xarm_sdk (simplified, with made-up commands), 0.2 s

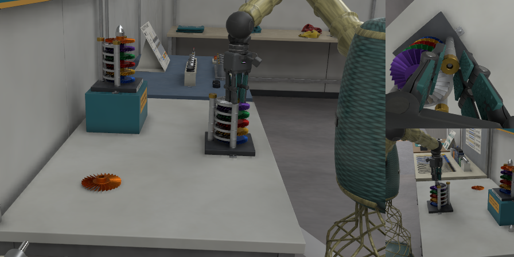R 505 -180 199, 0 0 -100, 69 72 0, 24. Base. Camera 365 1388 579, 17 -94 -30, -98 -19 3
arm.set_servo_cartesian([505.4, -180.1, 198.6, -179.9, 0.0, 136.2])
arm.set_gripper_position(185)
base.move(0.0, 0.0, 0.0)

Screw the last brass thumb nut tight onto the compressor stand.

arm.set_servo_cartesian([504.8, -181.4, 197.4, -179.6, 0.4, 110.4])
arm.set_gripper_position(103)
base.move(0.0, 0.1, 0.0)
